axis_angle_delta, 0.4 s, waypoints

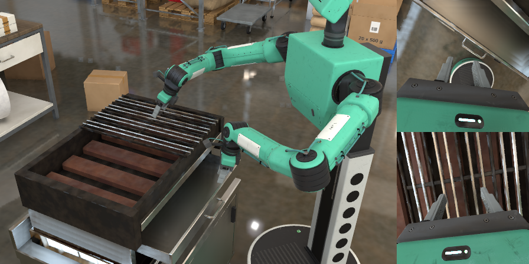R 632 -361 1073, 32 -30 -90, -69 -72 0, 72. L 512 85 1009, 20 -13 -97, -37 -93 5, 40. Camera 1018 1314 2017, -27 -81 -52, -95 32 1

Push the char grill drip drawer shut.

right position: -0.6 0.5 3.9; rotation: -0.05 0.92 -0.39 0.2
left position: -3.8 -1.7 -11.1; rotation: -0.22 -0.50 -0.84 14.3
